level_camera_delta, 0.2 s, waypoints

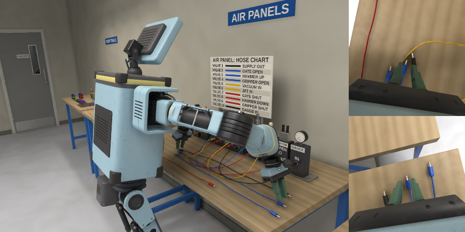R 394 578 916, 19 93 -32, -84 -2 -54, 23. L 3 578 1522, -19 92 33, 86 -1 51, 23. Base. Camera 1471, -1 24 97, 100 5 0

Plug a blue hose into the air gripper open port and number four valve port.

R496516507500500500500 L505517492500503500500 B500500500
